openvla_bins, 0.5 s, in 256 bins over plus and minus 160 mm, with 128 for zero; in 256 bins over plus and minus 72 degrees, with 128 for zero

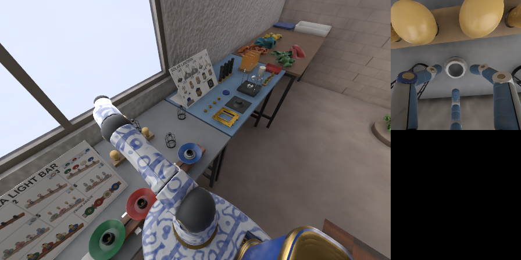R -438 33 930, 0 64 77, -97 20 -17, 62, tips 0 -39 146, 33 20 146, -34 19 146. Base. Camera 1601, 0 -65 -76

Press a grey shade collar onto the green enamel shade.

129 138 140 127 129 129 117 128 126 128 129 129 128 126 129 128 128 128 128
